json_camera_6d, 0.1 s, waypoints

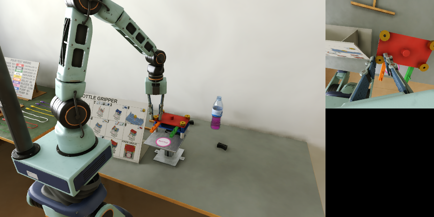R -32 32 1046, -1 88 47, 100 -1 4, 25. Base. Camera 743, 0 -89 -46
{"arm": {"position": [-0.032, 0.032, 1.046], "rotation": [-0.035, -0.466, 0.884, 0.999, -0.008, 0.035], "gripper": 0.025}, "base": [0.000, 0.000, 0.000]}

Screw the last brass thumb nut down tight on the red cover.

{"arm": {"position": [-0.033, 0.032, 1.046], "rotation": [0.437, -0.416, 0.798, 0.899, 0.210, -0.383], "gripper": 0.015}, "base": [0.000, 0.001, 0.000]}
